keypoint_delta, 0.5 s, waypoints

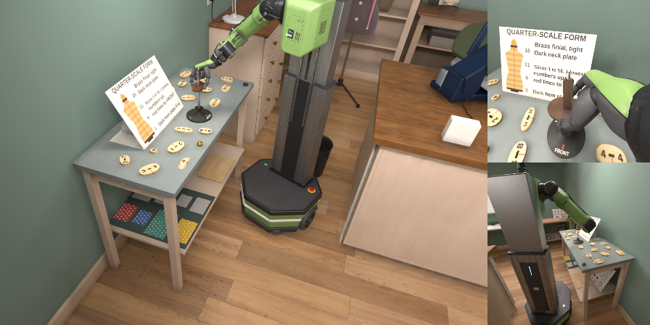R -172 851 1614, -18 86 -48, -93 1 37, 35, tips 16 12 124, 15 79 125, 6 45 63, -10 43 56. Base. Camera 1811, 4 64 77, 100 -6 0

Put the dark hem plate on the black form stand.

R501555500483500506512499495t501514499i501490499m500500500r500500500
